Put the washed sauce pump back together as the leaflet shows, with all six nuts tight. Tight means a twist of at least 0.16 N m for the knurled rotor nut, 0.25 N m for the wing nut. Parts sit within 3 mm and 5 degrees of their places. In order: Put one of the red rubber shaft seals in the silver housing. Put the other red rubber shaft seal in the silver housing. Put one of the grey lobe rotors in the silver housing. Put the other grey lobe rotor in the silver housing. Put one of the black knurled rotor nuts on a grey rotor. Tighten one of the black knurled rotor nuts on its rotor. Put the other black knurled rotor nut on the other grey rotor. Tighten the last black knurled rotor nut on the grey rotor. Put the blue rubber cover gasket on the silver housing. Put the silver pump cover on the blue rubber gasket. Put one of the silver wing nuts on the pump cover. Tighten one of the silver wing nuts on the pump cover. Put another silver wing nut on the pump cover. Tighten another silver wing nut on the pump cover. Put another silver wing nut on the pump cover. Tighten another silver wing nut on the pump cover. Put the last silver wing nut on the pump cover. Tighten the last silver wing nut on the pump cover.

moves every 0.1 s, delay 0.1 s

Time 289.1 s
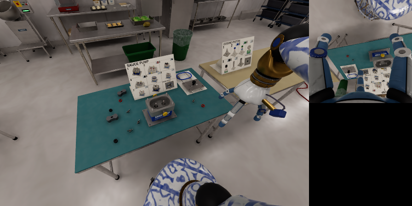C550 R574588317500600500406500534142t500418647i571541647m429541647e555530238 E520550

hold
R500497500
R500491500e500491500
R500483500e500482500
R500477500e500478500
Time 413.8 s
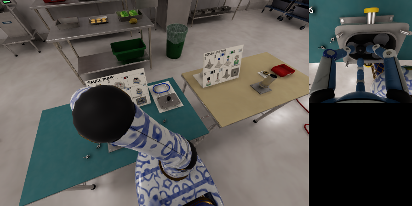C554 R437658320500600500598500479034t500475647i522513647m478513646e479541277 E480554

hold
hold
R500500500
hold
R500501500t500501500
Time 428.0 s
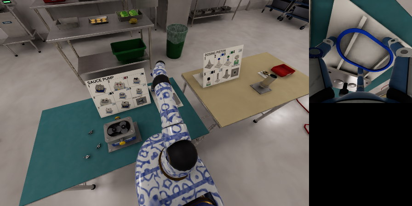C554 R510695435500600500594500534115t500432647i556532647m446531647e508605359 E480554

R501493500
R500484499t500501500i501500500
R497471495e489476495
R494460490t500502500i498499500m502499500e486464491
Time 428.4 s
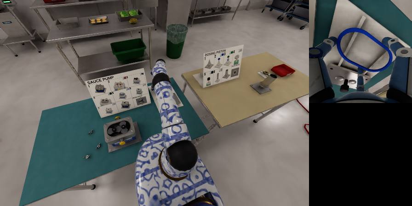C554 R509688434500600500594500534115t500432646i557532647m446531647e506599357 E480554

R491452487
R490448485
R490447483
R489447483
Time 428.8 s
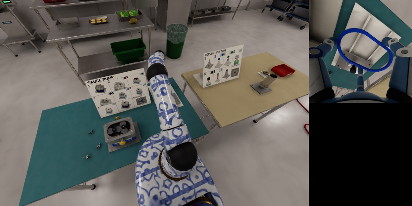C554 R505666428500600501594500534113t500433646i556532646m446531647e501579350 E480554

R488448481i499499500
R486452477
R480464468
R474478460
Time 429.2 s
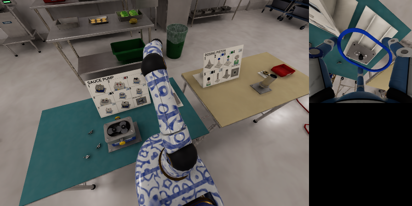C554 R499646417500600501594500534113t500433646i556532646m447531647e497562338 E480554

R471491455
R470500454
R470503453
R469504452m501500500
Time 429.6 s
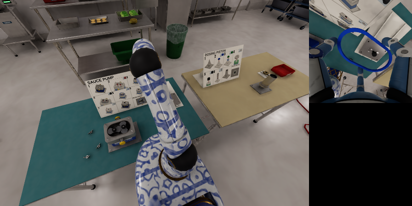C554 R486645397500600501594500534112t500433646i556532646m447530647e491550322 E480554

R469505453
R470505453
R470504453
R470504453e494489471
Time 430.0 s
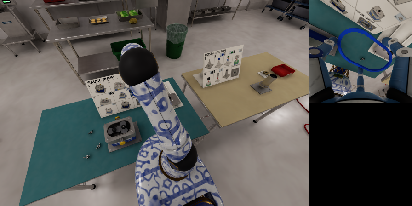C554 R472647376500600501594500534112t500433646i556532646m447531647e489542308 E480554

R470505453e495491472
R470505454
R471504454
R471504453
